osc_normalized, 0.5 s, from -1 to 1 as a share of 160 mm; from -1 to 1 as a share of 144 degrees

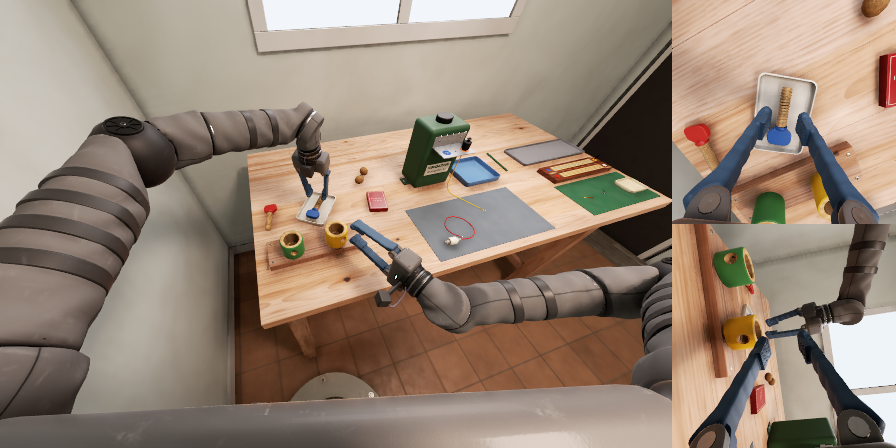R 442 -73 131, 78 63 -2, 2 1 100, 40. L 666 36 71, 13 -5 -99, -35 -94 0, 36. Camera 97 -3 573, 65 -3 -76, -4 -100 0

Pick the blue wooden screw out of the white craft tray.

[0.000, 0.000, 0.000, 0.000, 0.000, 0.000, 0.36, 0.001, 0.004, -0.149, 0.000, 0.000, 0.000, 0.41]
